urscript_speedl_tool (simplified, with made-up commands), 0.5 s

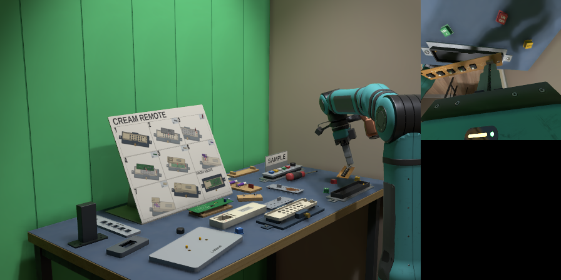R 501 415 1787, 26 95 -14, 38 3 92, 3. Camera 514, 0 18 98, 100 1 0

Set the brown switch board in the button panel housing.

speedl(in_tool([-0.025, 0.008, 0.080, 0.13, 0.03, 0.42]), a=5)
rq_move(255)
